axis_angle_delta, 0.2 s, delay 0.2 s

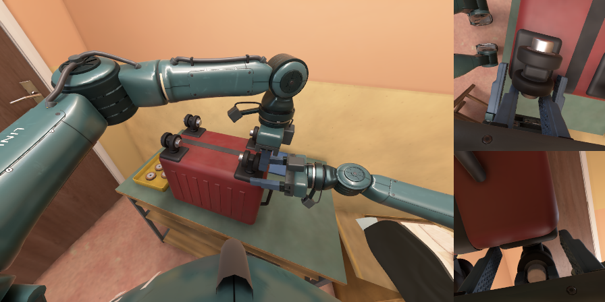R 407 -76 273, 31 93 -21, -95 31 0, 78. L 401 -86 312, 0 0 -100, 95 -31 0, 27. Base. Head 2 41. Camera 114 3 592, 76 3 -65, 3 -100 0

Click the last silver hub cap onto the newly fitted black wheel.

right position: -0.1 -0.2 0.4; rotation: -0.99 0.02 -0.12 0.5; gripper: 8.8
left position: 0.0 -0.1 0.5; rotation: -0.83 0.53 0.17 0.2; gripper: 3.7
base: 0.0 0.0 0.0
